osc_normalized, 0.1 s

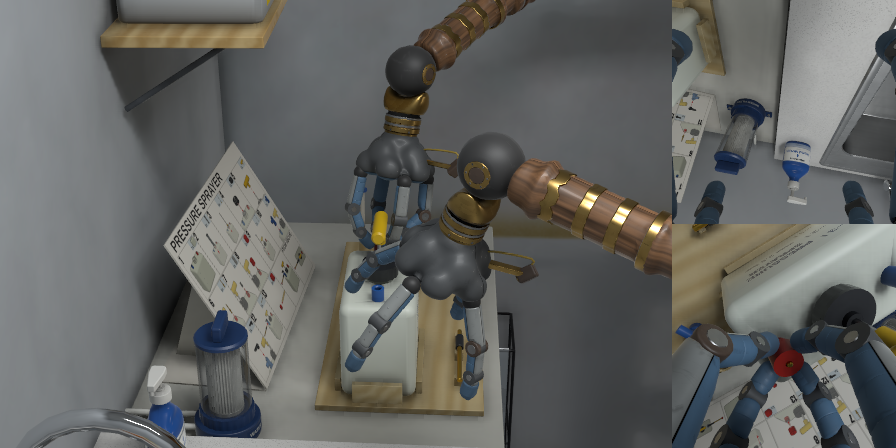R 616 230 212, 1 32 -95, 72 65 22, 24, tips 0 -20 178, 22 -1 179, 0 23 179, -21 2 178. L 403 543 268, 36 5 -93, -91 23 -34, 195, tips 0 110 179, 110 0 179, 0 -110 179, -110 0 179. Base. Camera -191 1672 1084, 47 -76 -45, -86 -52 -3

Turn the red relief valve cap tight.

[0.000, 0.000, 0.000, 0.000, 0.000, 0.016, 0.91, 0.000, -0.031, 0.019, 0.050, -0.006, 0.025, 0.000, 0.044, 0.031, -0.044, 0.000, 0.025, 0.000, 0.000, 0.000, 0.000, 0.000, 0.000, -1.00, 0.000, 0.000, 0.000, 0.000, 0.000, 0.000, 0.000, 0.000, 0.000, 0.000, 0.000, 0.000, 0.000, 0.000, 0.000]
